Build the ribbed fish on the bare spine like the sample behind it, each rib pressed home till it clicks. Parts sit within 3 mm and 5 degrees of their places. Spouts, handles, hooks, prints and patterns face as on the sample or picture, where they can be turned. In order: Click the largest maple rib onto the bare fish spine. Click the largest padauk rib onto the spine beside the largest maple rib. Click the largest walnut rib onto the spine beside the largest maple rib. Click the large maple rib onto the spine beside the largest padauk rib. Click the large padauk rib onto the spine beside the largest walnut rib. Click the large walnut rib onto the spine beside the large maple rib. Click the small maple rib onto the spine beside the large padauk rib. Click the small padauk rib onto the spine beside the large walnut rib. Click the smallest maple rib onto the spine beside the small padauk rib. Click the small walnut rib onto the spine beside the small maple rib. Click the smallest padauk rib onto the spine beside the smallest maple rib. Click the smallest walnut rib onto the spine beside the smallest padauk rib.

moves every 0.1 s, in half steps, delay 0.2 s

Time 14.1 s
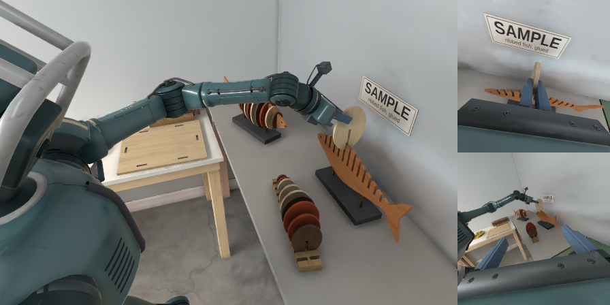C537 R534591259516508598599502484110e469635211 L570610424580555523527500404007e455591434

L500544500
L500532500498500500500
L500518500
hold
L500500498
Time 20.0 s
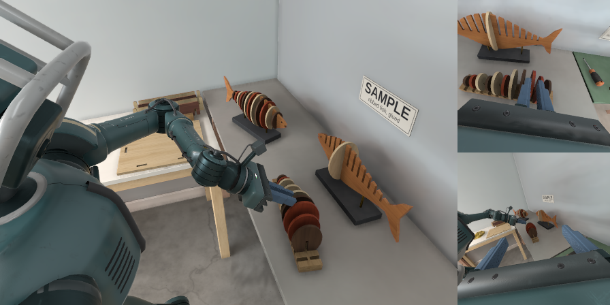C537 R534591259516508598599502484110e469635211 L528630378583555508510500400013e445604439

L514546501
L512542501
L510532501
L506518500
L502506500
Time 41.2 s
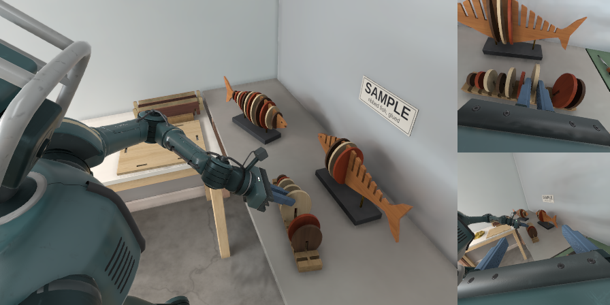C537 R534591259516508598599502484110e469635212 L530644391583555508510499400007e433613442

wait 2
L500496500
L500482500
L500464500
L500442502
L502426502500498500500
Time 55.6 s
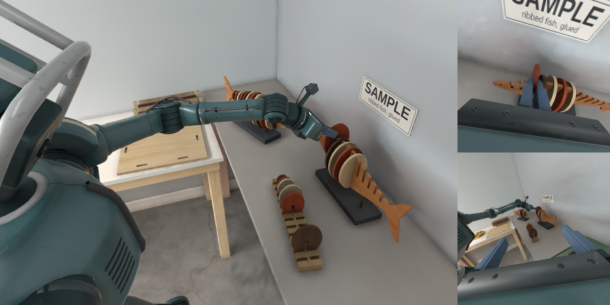C537 R534591259516508598599502484110e469635212 L567626436580556522526499404007e449603437

L498544498
L498534498
L498526500
L498540500498500506500
L498546498497500510500
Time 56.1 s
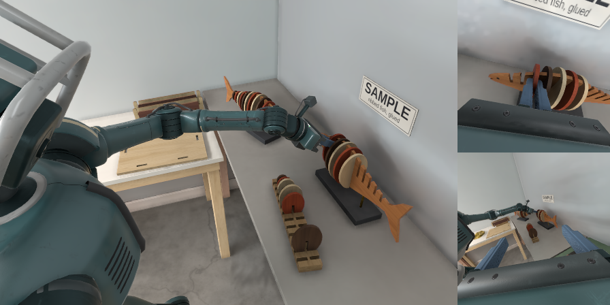C537 R534591259516508598599502484110e469635212 L566635436580555522527500404007e448608436

L496562498497500514500
L496574498495500518500
L496576498
hold
L496576498
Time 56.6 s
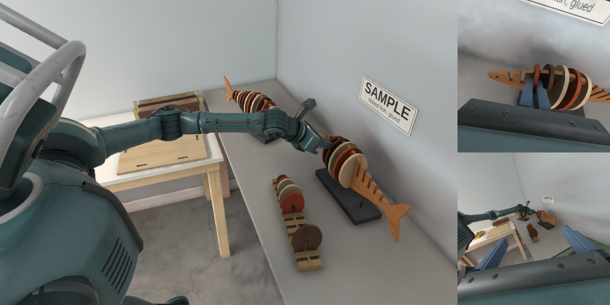C537 R533591259516508598599502484110e468635212 L567636436580556522527499404007e449608435

hold
L496570498
L496548498497500510500
L498524498498500504500
L500508498500500502500
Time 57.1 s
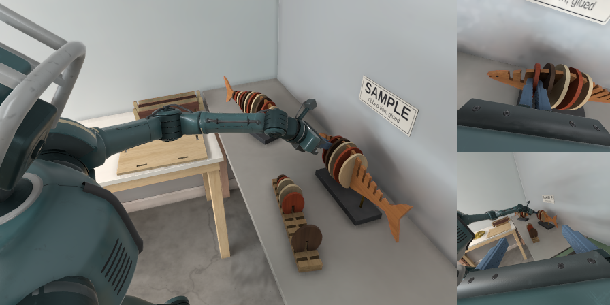C537 R533591259516508598599502484110e468635212 L567637436580556522527499404007e449608435

L500496498500500498500
L500492498
hold
hold
hold
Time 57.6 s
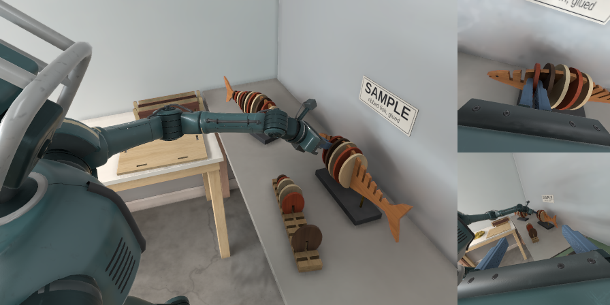C537 R534591260516508598599502484110e469635211 L567637436580556522527500404006e448608436

L500492500500500498510
L500492500500500498507
hold
hold
L498502500
L494486498
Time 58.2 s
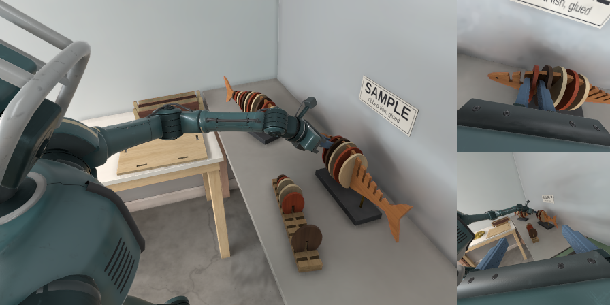C537 R534591259516508598599502484110e469635211 L567635436580555522527499404016e448608436

L490468497
L486448497
L481440489
L466452462500502500500
L456474433500504500500
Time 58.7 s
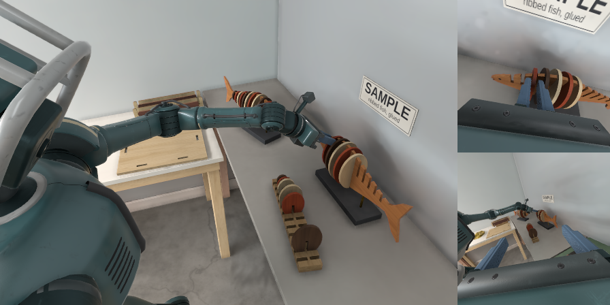C537 R534591259516508598599502484110e469635212 L564627435581555522527499404013e446604438

L449488415500504500500
L449494407500506500500
L448498405500508500500
L446500401500508502500
L448502403500508502500
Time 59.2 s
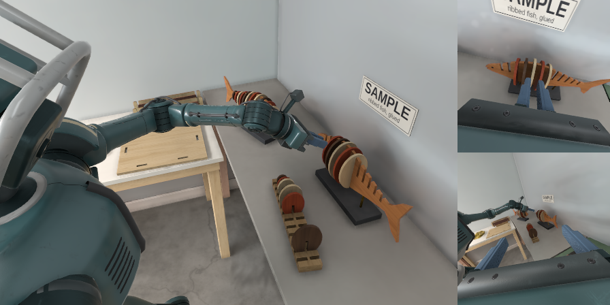C537 R534591259516508598599502484110e469635212 L552621415582555519523500403013e442605441

L450502401500508500500
L448506403500508500500
L450510403500506500500
L452516403500506500500
L456524405500508500500
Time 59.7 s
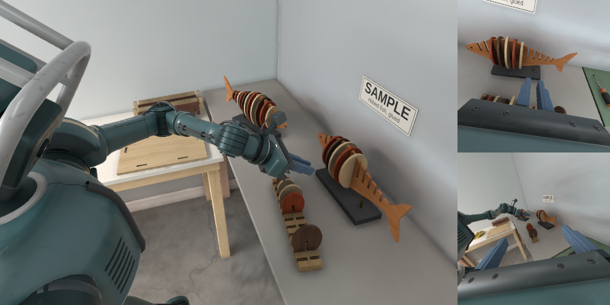C537 R534591259516508598599502484110e469635212 L537622389583555513516500401013e446608437

L465542414500508500500
L476556428
L493554455
L503544482500502500500
L504526496
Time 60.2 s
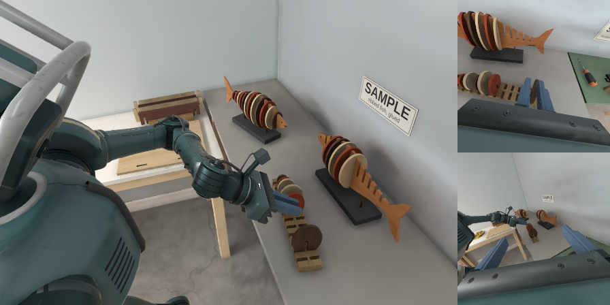C537 R534591259516508598599502484110e469635212 L528632367583555509511500401013e452616429

hold
L500502500
hold
L502502500
L504512500498500502500
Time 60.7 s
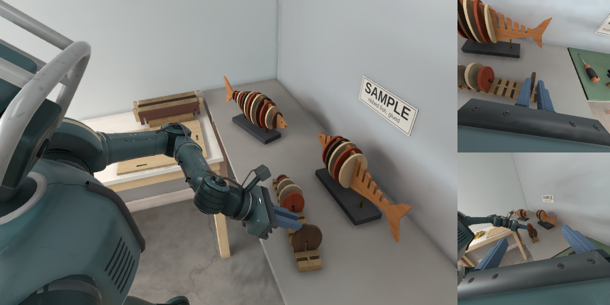C537 R534591259516508598599502484110e469635212 L529637366583554509510500401013e452618428

L508524498
L510536501
L512544501
L512540501
L510530501
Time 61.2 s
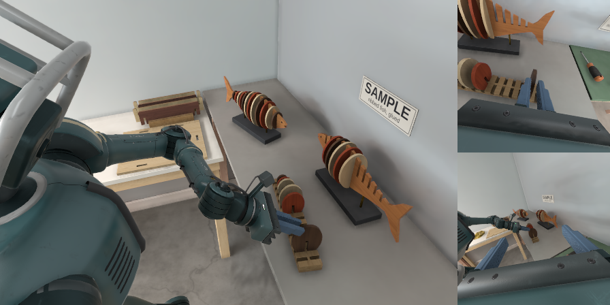C537 R534591259516508598599502484110e469635212 L531645366583555508510499401013e451620428

L506516500
hold
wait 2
L500500502500500500487
hold
L500500500
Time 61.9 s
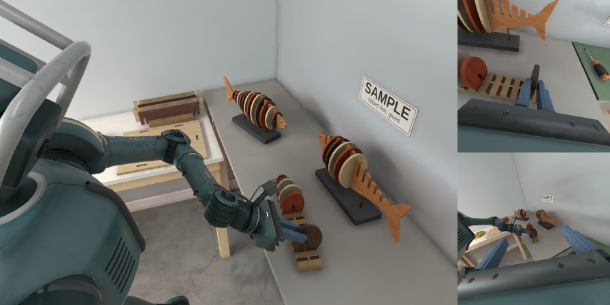C537 R534591259516508598599502484110e469635212 L532648366583555508510499401013e450622427

hold
hold
hold
hold
hold
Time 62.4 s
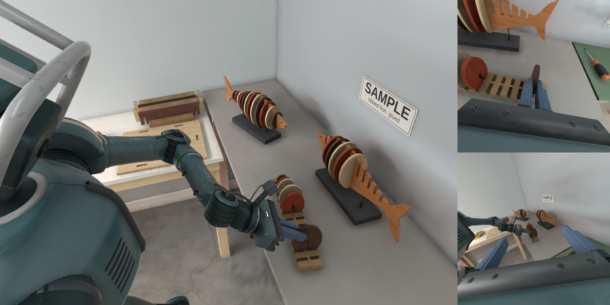C537 R534591259516508598599502484110e469635212 L532648366583555508510499401007e450622427

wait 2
L500492500
L500476500
L500454500
L500436500
L504422504500498500500
L510408509500496500500
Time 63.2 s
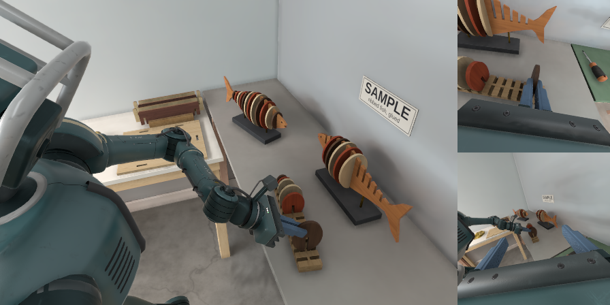C537 R534591259516508598599502484110e469635212 L532641366583555508510499400006e452618428

L517404515500494500500
L525406524500494500500
L536412536500492500500
L547424547500492500500
L559442556500492498500
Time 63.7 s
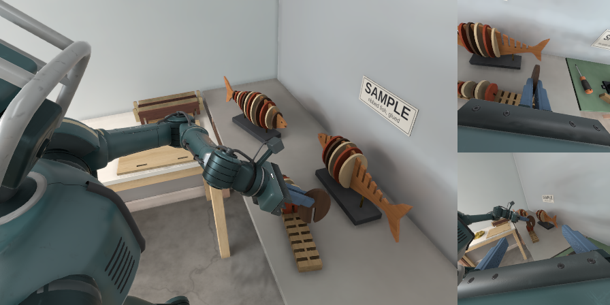C537 R534591259516508598599502484110e469635212 L538615371582556512515499401006e458605428

L566460564500494498500
L572476570500494500500
L574490573500492500500
L574498571502492498500
L574502571502492498500
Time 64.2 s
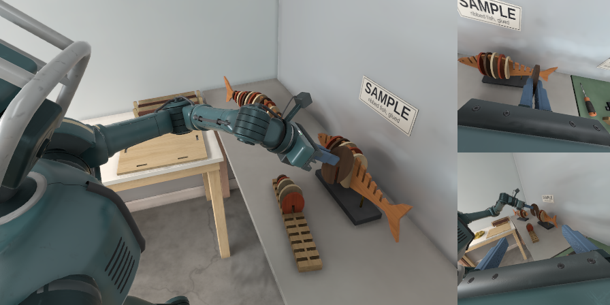C537 R534591259516508598599502484110e469635212 L554605387581556517521499402006e460598428

L574508571500494500500
L570512566500496500500
L551520549
L527528526
L510528507
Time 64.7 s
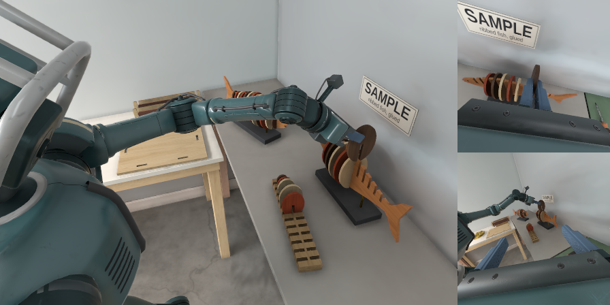C537 R534591259516508598599502484110e469635212 L573606405580556522527499404006e464596424

L502516500
hold
hold
L500500500
L500506500
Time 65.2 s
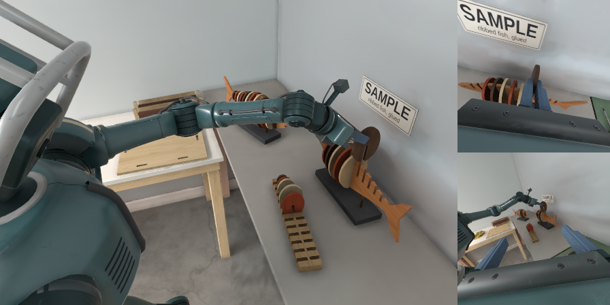C537 R534591259516508598599502484110e469635212 L575611407580556522527500404006e464598424

L498516498
L496532498
L498550500500500498500
L500556502
L500550500
L500538500
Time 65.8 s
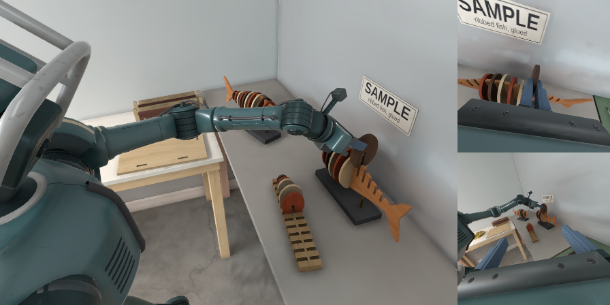C537 R534591259516508598599502484110e469635212 L575619407581555522526500404006e462603424

L500532500500500502500
L500522500
hold
hold
hold
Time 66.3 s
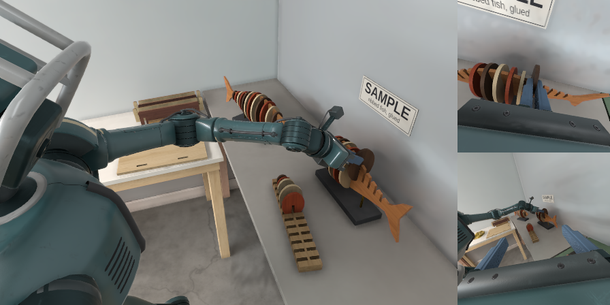C537 R534591259516508598599502484110e469635212 L575628407580556522527500404006e462606424

hold
hold
hold
L500498500
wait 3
L498516500
L498532500
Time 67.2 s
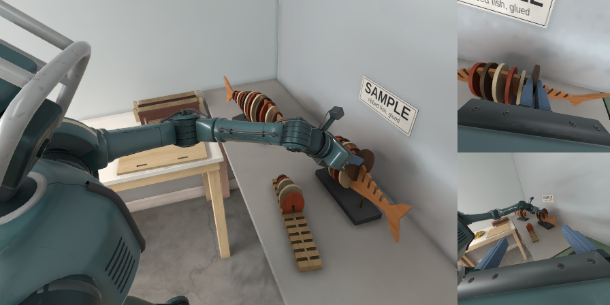C537 R534591259516508598599502484110e469635212 L575628407580556522527500404006e462606424

L500542500
L500540500
L500532500
L500524500
L498530500498500504500
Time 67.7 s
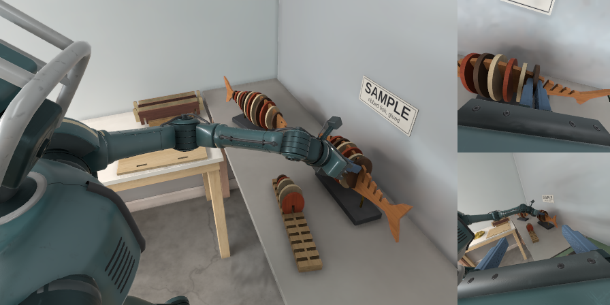C537 R534591259516508598599502484110e469635212 L575636407580556522527500404006e461610423

L498544500497500510500
L498560500497500514500
L496572500495500516500
L496576500
hold
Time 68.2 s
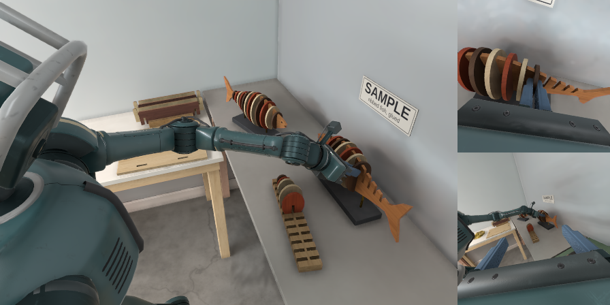C537 R533591259516508598599502484110e468635212 L575637407580556522526499404006e461611422

hold
L496568500
L496564500
L498544500497500510500
L498522500500500504500
L500506500500500500500
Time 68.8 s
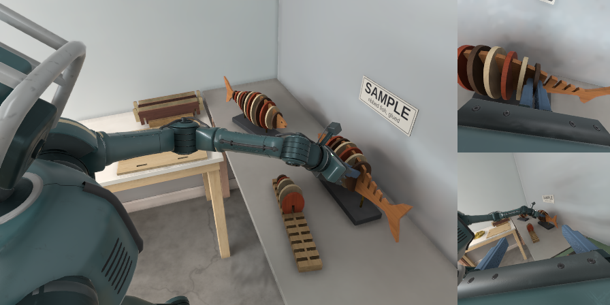C537 R533591259516508598599502484110e468635212 L575638407580556521526499404006e461611422

L500496500500500498500
L500492500
hold
hold
L500492500500500498510
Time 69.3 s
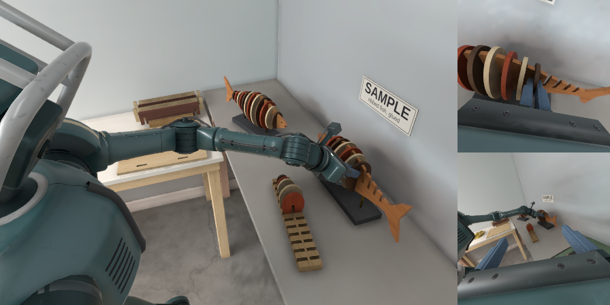C537 R534591259516508598599502484110e469635211 L575638407580556522526499404006e461611423

L500492500500500498507
hold
hold
L496496500
L492478498
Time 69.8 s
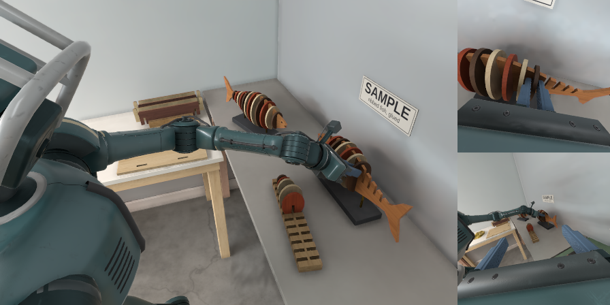C537 R534591259516508598599502484110e469635211 L575637407580556522526499404013e461611423

L488458497
L484444497
L468444496
L444454493500502500500
L420472495502506500500
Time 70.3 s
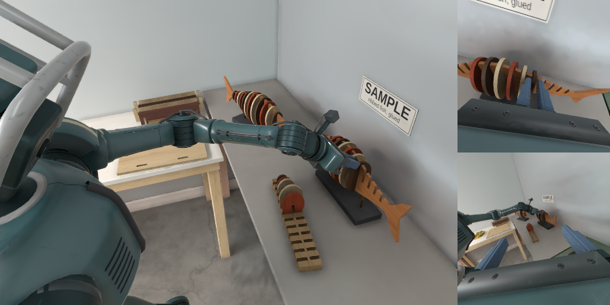C537 R534591259516508598599502484110e469635212 L570626406580555522526499404013e459606427

L404488494500508500500
L394498494500510500500
L394502492500510500500
L396510492500510500500
L394522494500512500500
